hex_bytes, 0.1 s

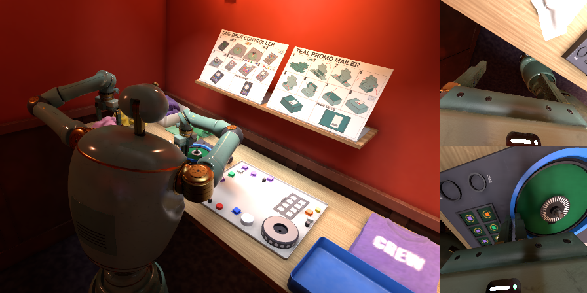R -100 761 1226, 0 100 -1, 70 1 71, 7. L -480 627 1256, -1 100 0, 91 1 -42, 110. Base. Camera 826, 5 49 87, 99 -11 0

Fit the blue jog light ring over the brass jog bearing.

800803812800800800FFF800800800800800800000800800800
